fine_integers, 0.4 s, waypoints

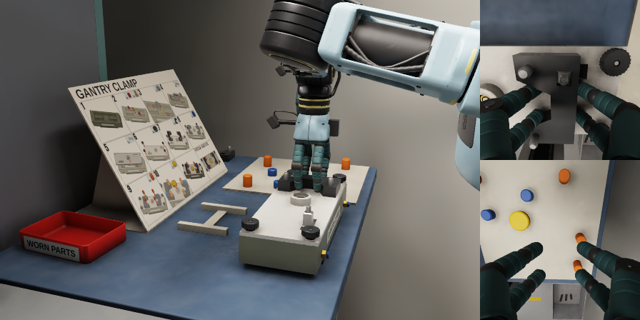R 446 -400 146, 0 1 -100, 3 -100 -1, 37, tips 18 -27 131, 19 27 131, -19 26 131, -19 -26 131. L 376 -89 75, 0 2 -100, 0 -100 -2, 35, tips 18 25 130, 19 -27 131, -19 -27 131, -19 25 131. Base. Camera 200 834 370, 32 -91 -26, -94 -33 0
44579,-40008,14597,-31354,-449,0,3709,1825,-2657,13118,1857,2673,13109,-1857,2636,13067,-1857,-2583,13092,37646,-8885,7500,-31230,31,52,3508,1843,2455,13011,1857,-2673,13109,-1857,-2719,13107,-1857,2473,13077,0,0,0

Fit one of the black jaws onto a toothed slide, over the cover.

44620,-40023,14585,-31353,-449,3,3695,1786,-2615,13100,1857,2690,13102,-1857,2594,13073,-1857,-2620,13098,37664,-8733,8640,-31218,45,124,5457,1843,3409,13111,1857,-3715,13096,-1857,-3697,13098,-1857,3481,13076,0,9,0
